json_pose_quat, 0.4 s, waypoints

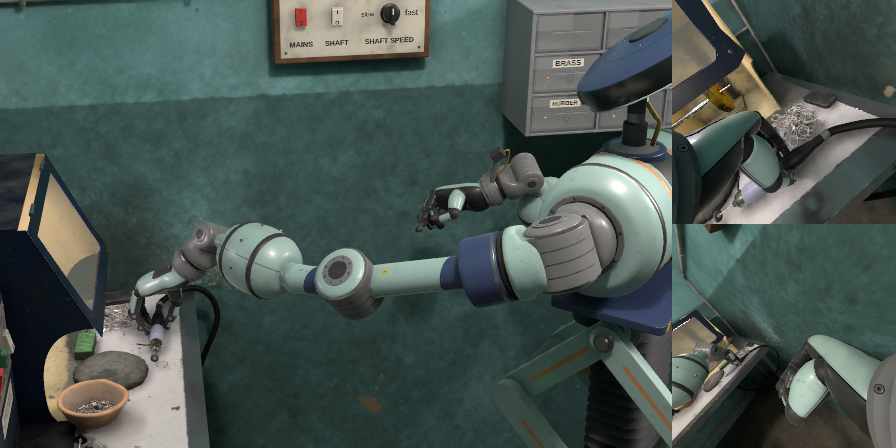R 448 -26 169, 19 85 -49, 95 -28 -12, 0, tips 21 44 80, 17 48 125, 6 43 74, -10 40 66. L 802 333 16, 10 0 -99, -82 -57 -8, 18, tips 15 -28 124, 21 -62 125, 4 -60 125, -13 -58 122. Camera -556 1629 1015, 54 -74 -40, -81 -59 -1
{"right": {"position": [0.448, -0.026, 0.169], "rotation": [0.344, -0.709, -0.492, -0.370], "gripper": 0.000, "thumb": [0.021, 0.044, 0.080], "index": [0.017, 0.048, 0.125], "middle": [0.006, 0.043, 0.074], "ring": [-0.010, 0.040, 0.066]}, "left": {"position": [0.802, 0.333, 0.016], "rotation": [0.024, -0.885, 0.463, -0.044], "gripper": 0.018, "thumb": [0.015, -0.028, 0.124], "index": [0.021, -0.062, 0.125], "middle": [0.004, -0.060, 0.125], "ring": [-0.013, -0.058, 0.122]}}

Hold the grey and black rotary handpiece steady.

{"left": {"position": [0.802, 0.334, 0.019], "rotation": [0.025, -0.885, 0.462, -0.045], "gripper": 0.003, "thumb": [0.017, -0.053, 0.115], "index": [0.020, -0.048, 0.120], "middle": [0.004, -0.054, 0.122], "ring": [-0.012, -0.054, 0.120]}}
